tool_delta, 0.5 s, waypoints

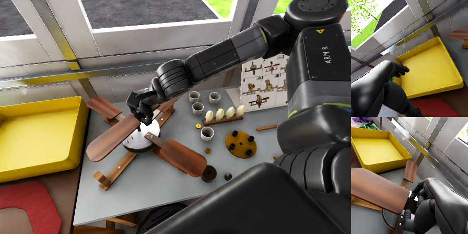R -119 415 311, -16 97 -18, -73 1 68, 14, tips 17 26 107, 17 65 108, 6 45 63, -10 43 56, -22 42 51. L -522 325 161, 0 100 0, 47 0 -88, 96, tips 15 12 123, 21 -106 124, 4 -106 125, -13 -107 122, -28 -104 102. Base. Head -28 52. Camera 650, 0 79 61, 100 0 0

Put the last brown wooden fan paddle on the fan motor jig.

R590535586505503482487t499511494i502487494m500500500r500500500l500500500 L499500500 E501500
